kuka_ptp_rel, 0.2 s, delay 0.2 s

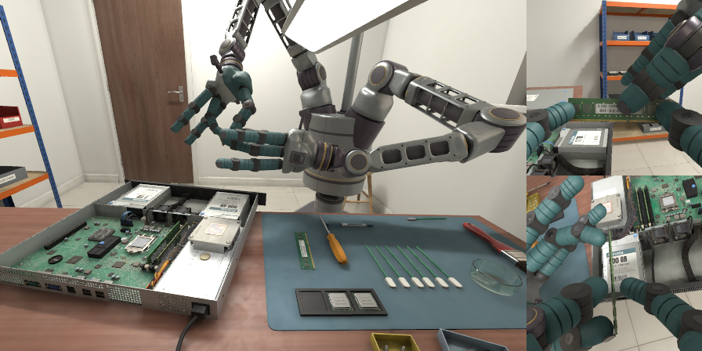R joints -4 31 -2 113 80 16 -12, 785 -4 232, 50 53 -68, 49 -82 -28, 13, tips 0 -22 232, 37 164 207, 0 19 235, -37 164 207. L joints 67 88 64 106 43 23 -64, 789 43 213, 57 -81 16, -82 -58 0, 97, tips 0 65 232, 37 -145 221, 0 -60 235, -37 -145 221. Torso joints 32. Camera 1247 565 358, -70 -62 -36, -68 73 4

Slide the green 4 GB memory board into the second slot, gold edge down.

R: PTP_REL {A1 0.00, A2 0.14, A3 -0.04, A4 -0.16, A5 -0.08, A6 0.04, A7 0.07}
R: GRIP(13.0)
L: GRIP(82.2)
